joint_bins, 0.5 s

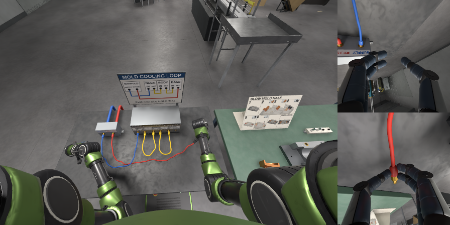R joints -1 2 85 -26 -105 -32, 478 -272 68, 29 -7 -96, 79 58 19, 10, tips 0 -13 144, 12 14 147, -12 14 146. L joints 34 -13 110 -58 -55 -77, 409 552 212, 47 47 -75, -35 88 33, 30, tips 0 24 145, 12 -23 147, -12 -23 147. Torso joints 822. Base. Camera 105 -4 977, 57 -3 -82, -6 -100 0

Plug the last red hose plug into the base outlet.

93 122 137 112 141 92 0 128 128 128 128 127 127 128 128 127 128 128 128 128 128 128 61 128 128 128 128 128 128 128 128 128 128 128 128 128
